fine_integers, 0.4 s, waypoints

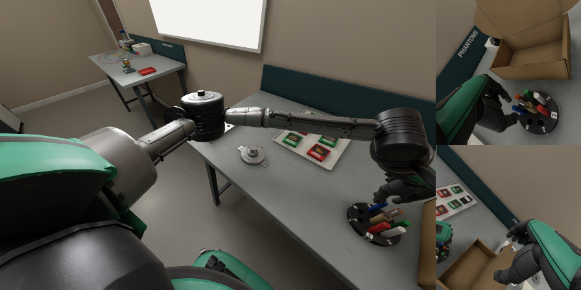R 419 -356 1252, 0 0 -100, 100 -1 0, 70, tips 15 4 125, 21 89 126, 4 89 125, -12 90 122, -27 88 109. L 449 -192 933, 2 -3 -100, -47 88 -4, 12, tips 15 -28 125, 15 -66 125, 6 -43 72, -10 -40 63, -21 -39 56. Base. Head 33 40. Camera 127 46 1293, 55 42 -72, 54 -84 -7
41926,-35627,125158,-22292,-22111,-55,6992,1457,416,12478,2100,8933,12576,408,8882,12538,-1243,9027,12166,-2677,8834,10938,44860,-19160,93329,-7598,30367,-575,1177,1550,-2784,12461,1506,-6615,12548,646,-4307,7220,-977,-4000,6270,-2147,-3946,5635,0,0,0,5760,6980

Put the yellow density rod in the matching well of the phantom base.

41910,-35603,125171,-22293,-22114,-54,7028,1459,385,12476,2096,8952,12575,403,8915,12536,-1246,9007,12167,-2746,9127,10829,45177,-13371,97005,-8295,30168,-524,1534,1453,-2505,12460,1501,-6814,12546,644,-4307,7385,-976,-4001,6599,-2157,-3943,5925,-4,-6,1,5754,6980
